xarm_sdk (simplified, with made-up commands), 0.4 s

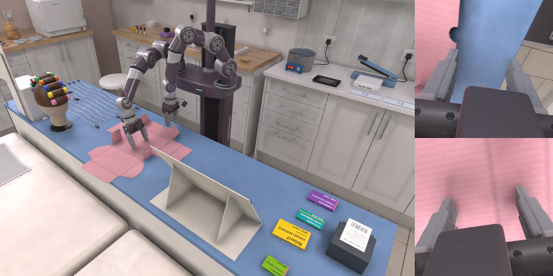R 583 -1 19, 0 34 -94, 100 1 0, 78. L 346 15 43, -1 0 -100, -100 -2 1, 64. Base. Camera 1353 941 860, -68 -46 -57, -57 82 2
right.set_servo_cartesian([583.5, -0.8, 19.1, -180.0, -20.1, 90.8])
right.set_gripper_position(710)
left.set_servo_cartesian([346.3, 15.0, 43.1, 179.3, 0.2, -88.8])
left.set_gripper_position(576)
base.move(0.0, 0.0, 0.0)

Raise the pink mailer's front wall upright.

right.set_servo_cartesian([582.5, -0.9, 14.1, -179.9, -20.1, 90.8])
left.set_servo_cartesian([388.8, 19.0, 40.0, 180.4, -0.3, -89.8])
base.move(-0.2, 0.1, 0.0)
